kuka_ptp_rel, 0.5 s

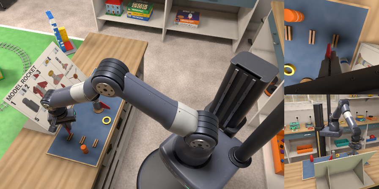R joints 56 63 58 0 59 64, 391 -482 94, 0 0 -100, 87 -49 0, 2. Torso joints 553. Base. Camera 445 115 970, -41 -46 -79, -75 67 0

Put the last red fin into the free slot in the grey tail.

PTP_REL {A1 5.52, A2 -5.79, A3 3.86, A4 0.30, A5 1.96, A6 -59.50}
GRIP(0.0)
